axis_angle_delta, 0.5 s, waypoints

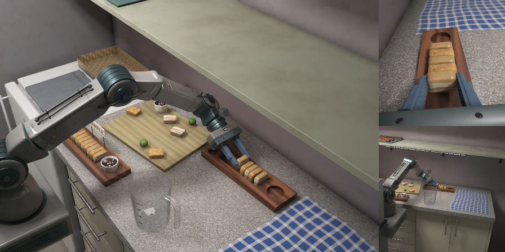R 709 -271 52, 4 -87 -49, -100 -4 -1, 43. Base. Camera -56 -1026 979, 48 65 -60, 81 -59 0

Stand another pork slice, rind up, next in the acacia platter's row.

position: 0.0 -0.3 -1.2; gripper: 4.3
base: 0.0 0.0 0.0
